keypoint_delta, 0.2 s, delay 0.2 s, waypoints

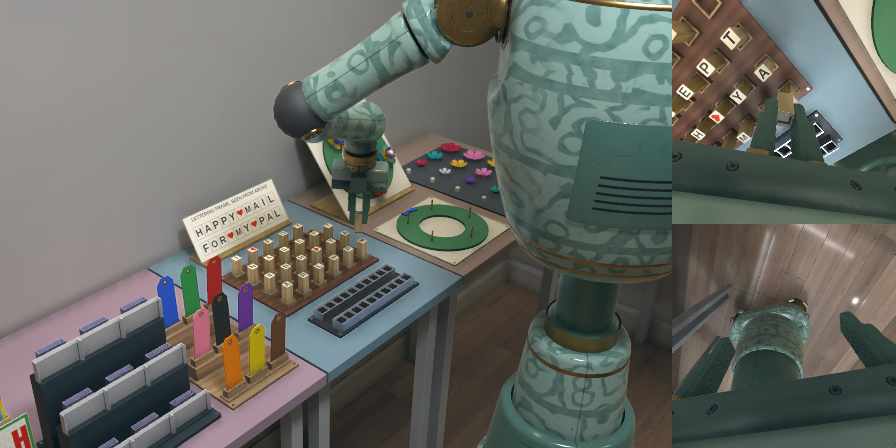R 634 838 1532, 0 100 0, 99 0 -10, 110. L 55 825 1512, -1 100 1, 99 1 -11, 15. Base. Camera 924, 0 49 87, 100 -1 0

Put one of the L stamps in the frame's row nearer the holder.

R500499500 L550504440482500492518500507 B500500500
